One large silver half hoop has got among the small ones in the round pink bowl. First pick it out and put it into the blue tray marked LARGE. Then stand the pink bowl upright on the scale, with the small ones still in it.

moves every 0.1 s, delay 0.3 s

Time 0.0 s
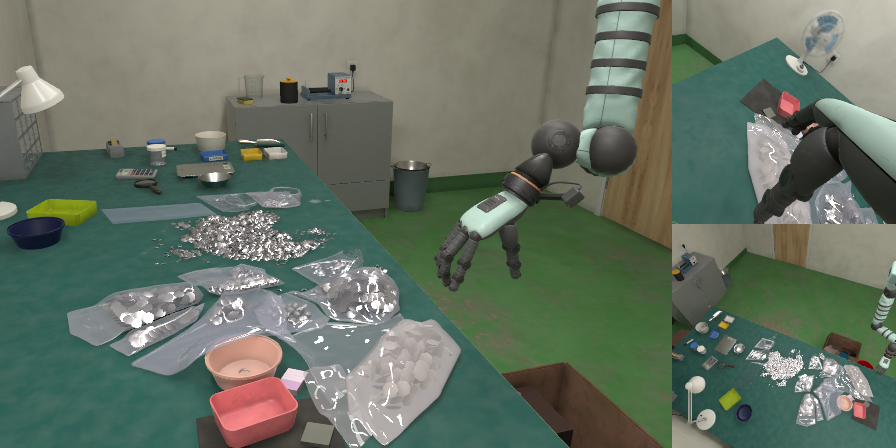C521 R560604461500600500404500471096t515488623i526605624m505606625r484606622l460602603e629567523

hold
Rm500498500
Rm500481499r501490501l500498501
Rm500456485r504458494l505476507
Rm500444462r505437467l511447495
Ri500499500m500458456r504448447l512439467
Rm500481468r501476456l507460453
Rr500496478l502489465
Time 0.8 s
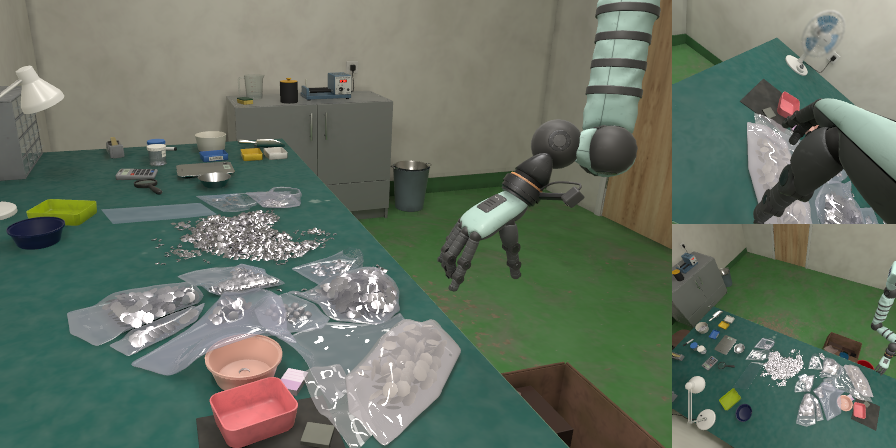C521 R560604461500600500404500471086t515488623i526605624m505573618r486578621l463588609e629567523

Ri500501500m500499494r500499493l499502484
Rm500500495r500500495l500501494
B504497500
Rr500501498 B514491500
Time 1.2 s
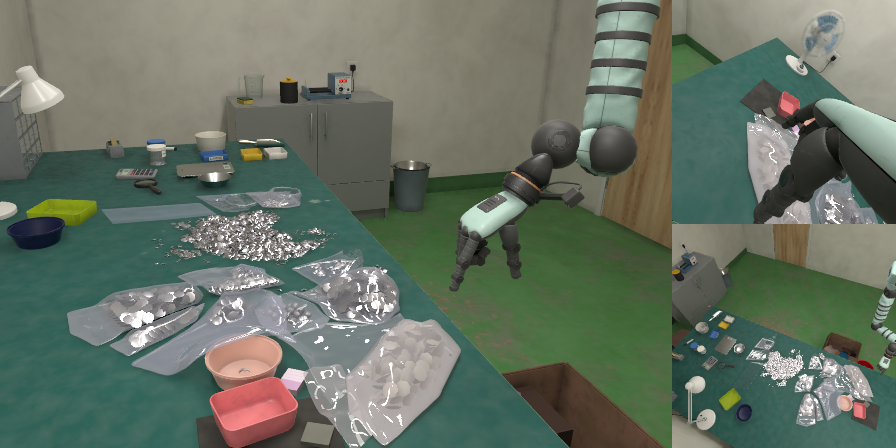C521 R560604461500600500404500471071t515488623i526604625m505543579r489540571l473537564e629567523

Rl500500499 B527483500
B538476500
B544471500
B545471500
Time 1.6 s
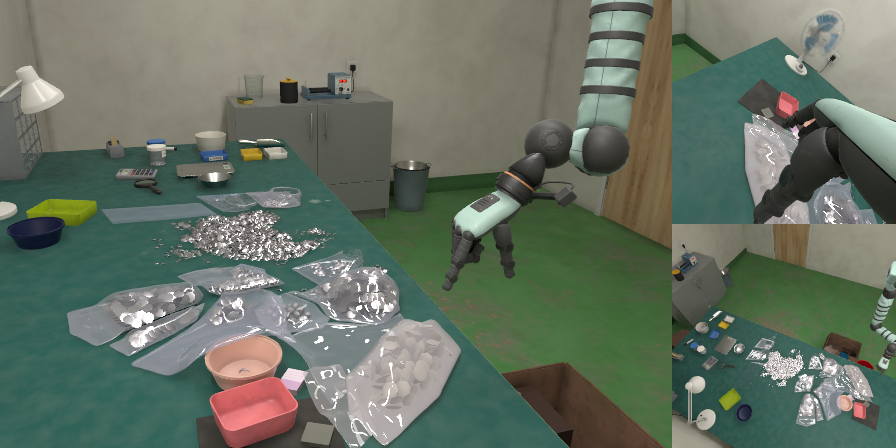C521 R556604463500600500404500471072t515488623i526605625m505543574r489540566l473537560e626567524

B540475500
B531481500
B518488500
hold
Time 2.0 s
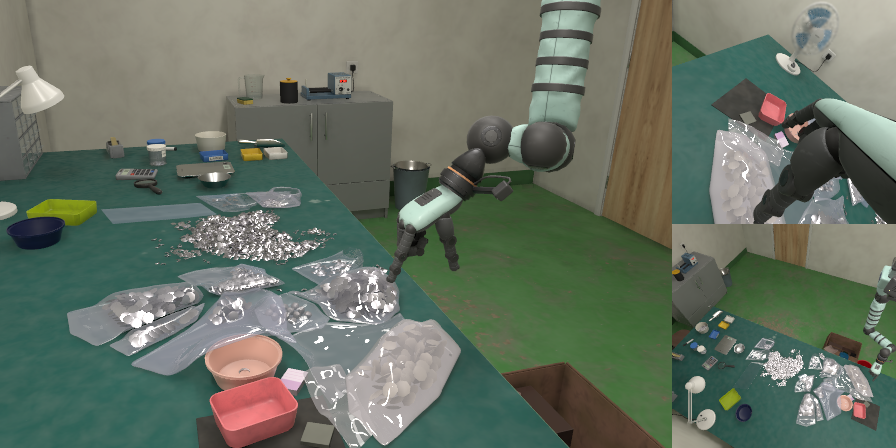C521 R534604469500600500404500471072t515488623i526605625m505543574r489540566l473538560e605567530

hold
hold
hold
hold
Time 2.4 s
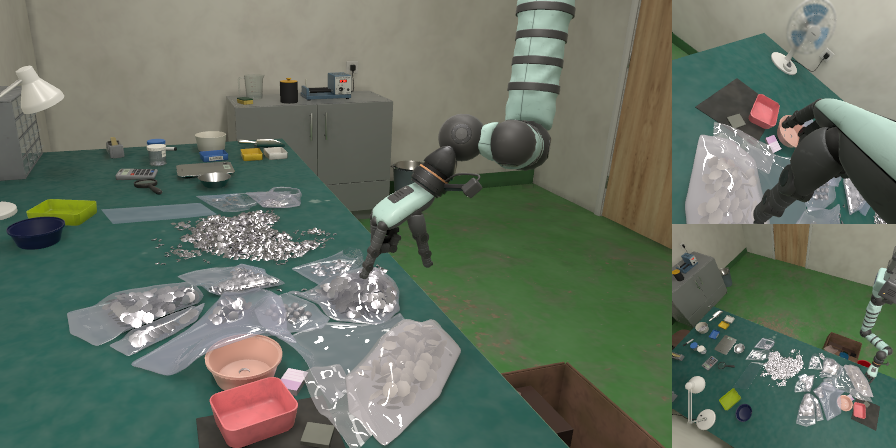C521 R526604471500600500404500471072t515488623i526605625m505543574r489540566l473538560e594567533

R489500498501499502500t500501500i500499500
R477499496503497503500t500504501i500496501
R465499495504496505500t500507501i499493501
R457499494505495506500t500510501i499490501
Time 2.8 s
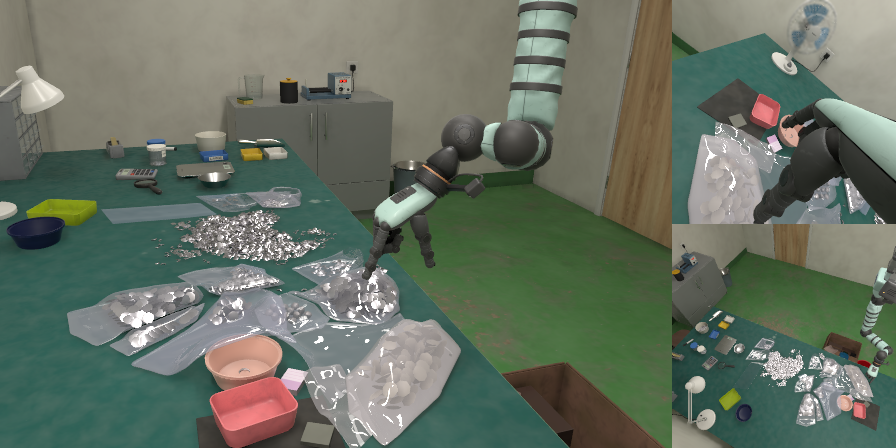C521 R526604471500600500404500471071t515488623i526605625m505543574r489540566l473538560e595567533

R453500495505493506500t500511500i499489500
R450501495505492506500t500511497i499490496
R450504498505492505500t500511492i499490492
R449504498504491505500t500510488i499490488
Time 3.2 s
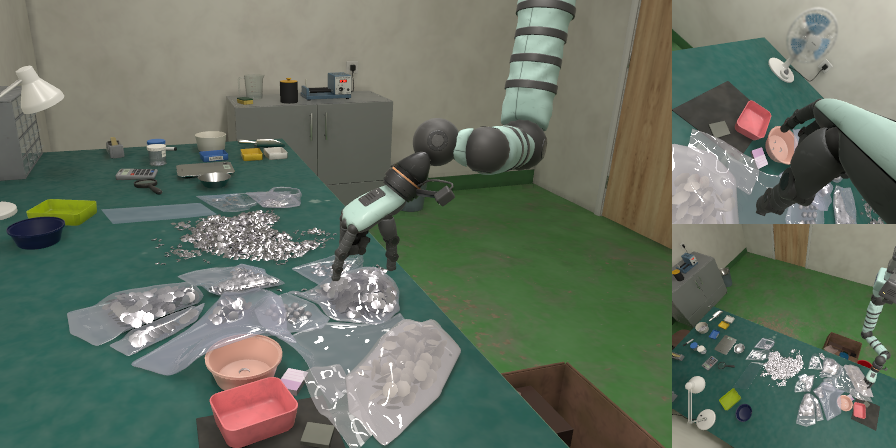C521 R506604468491599508408495462055t515499624i525593626m505543574r489540566l473538560e588565528

R450506501504490504500t500510487i499490488
R450509505503489502500t500510491i499491491
R450512509502488500500t500511496i499491496
R453515513501486499500t500510499i499490499
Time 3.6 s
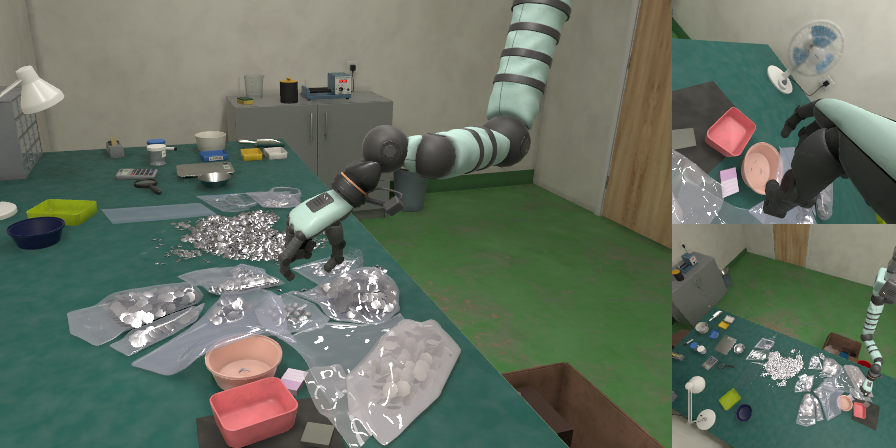C521 R487605468484598513413492451036t515511615i524581616m505543574r489540566l473538560e581563526

R462516517499486497500t500510500i499489500
R471515520497487496500t500509500i499489500
R482511517497490496500i499495500
R491506512498494497500t500504500i500495500
